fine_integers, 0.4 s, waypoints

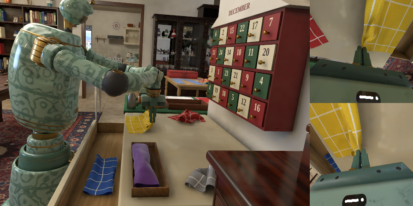R 557 -138 809, 2 -1 -100, 100 1 2, 4. L 556 105 807, 2 -1 -100, -100 0 -2, 3. Base. Camera 443 -1159 1118, 12 97 -21, 99 -11 6
55737,-13808,80887,21958,22245,130,391,55584,10526,80666,-22126,22206,-329,332,0,0,0

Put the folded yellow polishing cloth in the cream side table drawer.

46970,-14076,92965,21713,21996,711,0,46770,10890,92664,-21860,21961,-749,503,2,11,0
